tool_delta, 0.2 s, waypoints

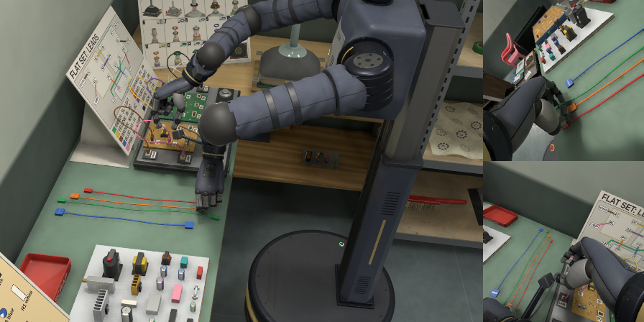R -137 931 1216, -3 94 -34, -100 0 10, 13, tips 15 27 125, 15 66 125, 6 44 74, -10 41 66, -21 39 60. L -29 1114 1098, 0 100 0, 11 0 99, 0, tips 18 -36 106, 18 -58 108, 6 -44 74, -10 -40 66, -22 -39 59. Base. Camera 1899, 5 65 76, 100 -7 0

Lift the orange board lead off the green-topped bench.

R500500500500500500499t500499500i499500499m500500500r500500499l499500499 L499504513500500496509t500506501i499494500m500500500r501500500l500501500 B500500500
